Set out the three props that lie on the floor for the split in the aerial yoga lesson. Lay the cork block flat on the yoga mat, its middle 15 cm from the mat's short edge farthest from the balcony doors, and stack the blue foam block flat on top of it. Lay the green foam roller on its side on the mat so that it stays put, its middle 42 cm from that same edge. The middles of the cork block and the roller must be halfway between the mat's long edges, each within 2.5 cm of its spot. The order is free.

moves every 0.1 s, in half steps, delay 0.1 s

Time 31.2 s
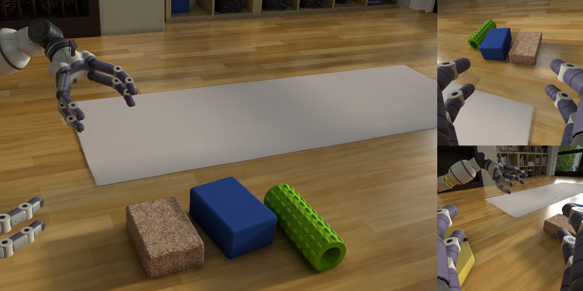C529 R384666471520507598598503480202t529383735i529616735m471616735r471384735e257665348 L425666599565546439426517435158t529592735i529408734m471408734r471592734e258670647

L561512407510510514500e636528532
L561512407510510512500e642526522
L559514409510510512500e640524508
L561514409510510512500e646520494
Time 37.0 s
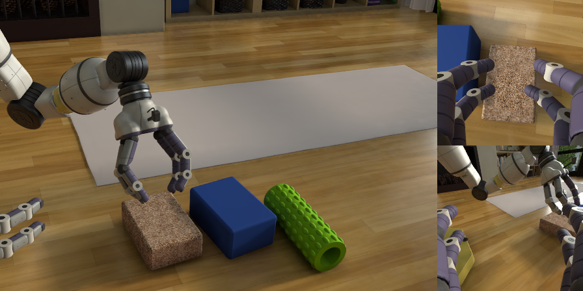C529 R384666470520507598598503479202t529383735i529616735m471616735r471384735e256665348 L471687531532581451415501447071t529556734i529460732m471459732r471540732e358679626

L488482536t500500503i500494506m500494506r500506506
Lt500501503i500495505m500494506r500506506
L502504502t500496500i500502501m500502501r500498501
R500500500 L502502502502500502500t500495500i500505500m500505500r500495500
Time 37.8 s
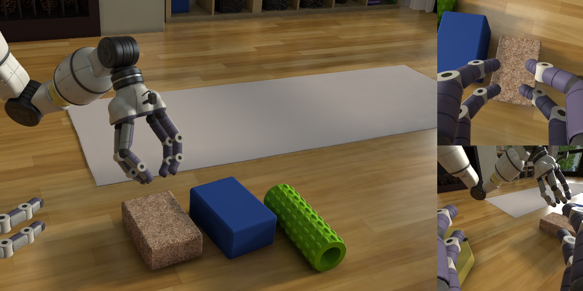C529 R384666471520507598598503479202t529383735i529616735m471616735r471384735e256665348 L468682540535582454420500440047t529541735i529469734m471468735r471531735e355679630

Lt500526500i500466500m500465500r500535500
Lt500534500i500462500m500462500r500538500
Lt500535500i500461500m500462500r500539500
Lt500526500i500472500m500472500r500528500
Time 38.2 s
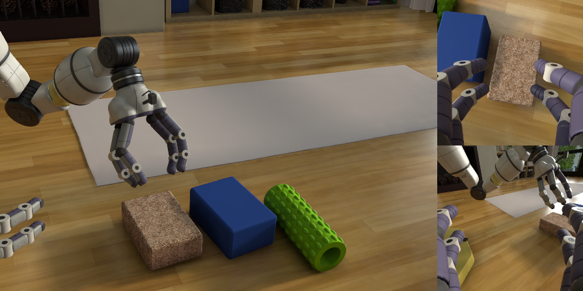C529 R384666471520507598598503479202t529383735i529616735m471616735r471384735e256665348 L468682540535582454420500440105t529566735i529436735m471436735r471564735e355679630

Lm500484499r500516499
hold
hold
hold
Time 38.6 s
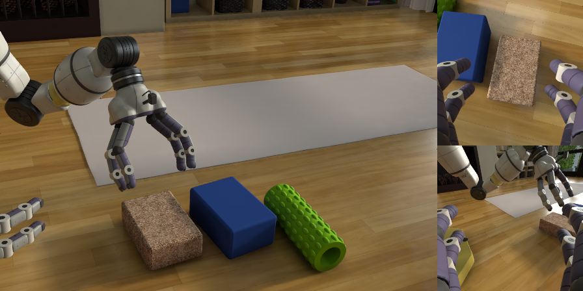C529 R384666471520507598598503479202t529383735i529616735m471616735r471384735e256665348 L468682540535582454420500440158t529592735i529409735m471408735r471592735e355679630

hold
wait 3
L502502490500504500500t500502500i500498500m500498500r500502500
L504504480500510500500
L508508466500516500500
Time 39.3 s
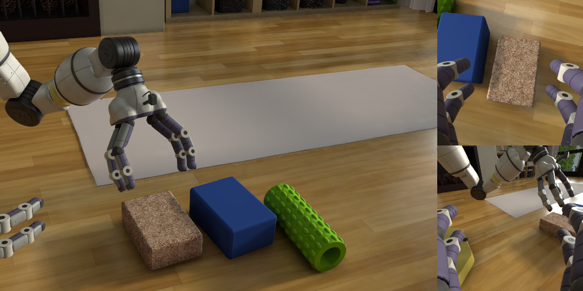C529 R384666471520507598598503479202t529383735i529616735m471616735r471384735e256665348 L469683539533582453419500442160t529593735i529408735m471407734r471593735e356679630

L510514458500520500500
L510528462500518500500
L506538476500512500500
L502536486498506500500
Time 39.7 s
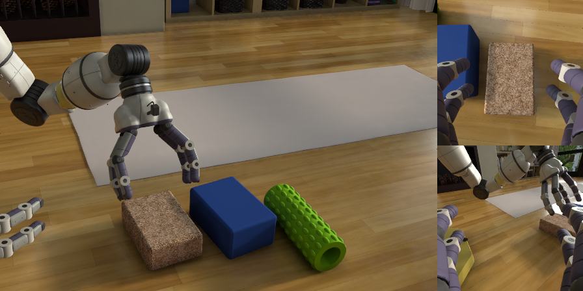C529 R384666471520507598598503479202t529383735i529616735m471616735r471384735e256665348 L470688531527582450412500453161t529594735i529407735m471406735r471594735e361677627

L502522496
L500512500
hold
hold
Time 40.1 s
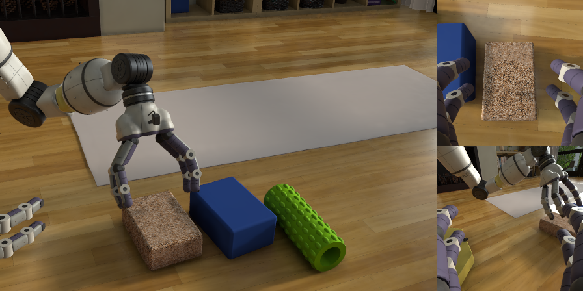C529 R384666471520507598598503479202t529383735i529616735m471616735r471384735e256665348 L471692530526582449411500455161t529594735i529407735m471406735r471594735e360678627

hold
L502512496
L504526492
L504544490
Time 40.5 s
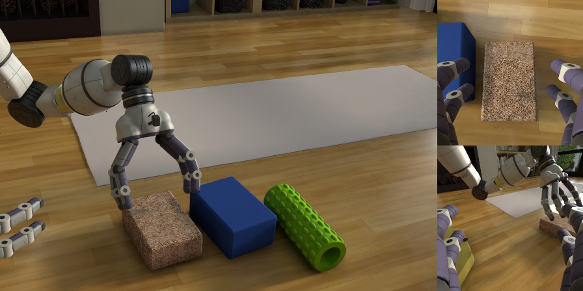C529 R384666471520507598598503479202t529383735i529616735m471616735r471384735e256665348 L471694529526582449411500455161t529594735i529407735m471406735r471594735e359678627

L502554492
L502560496
L502560498
L500552500500498498500
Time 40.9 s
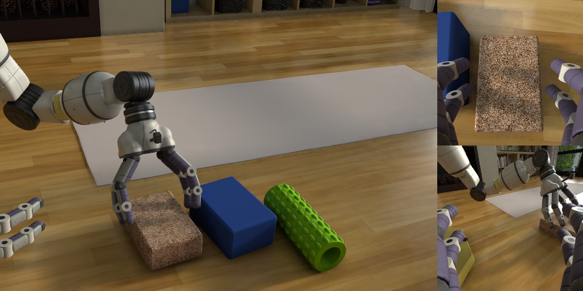C529 R384666471520507598598503479202t529383735i529616735m471616735r471384735e256665348 L472705528525582449411499455161t529594735i529407735m471406735r471594735e356680625

L500546502
L500536502
L500530500
L498522500
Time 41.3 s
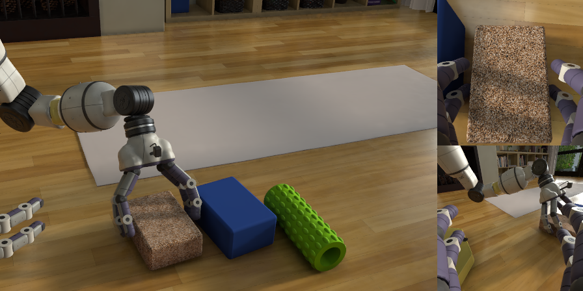C529 R384666471520507598598503479202t529383735i529616735m471616735r471384735e256665348 L472715528526582449411500454161t529594735i529407735m471406735r471594735e352682625

L500514500
L500506500
hold
hold
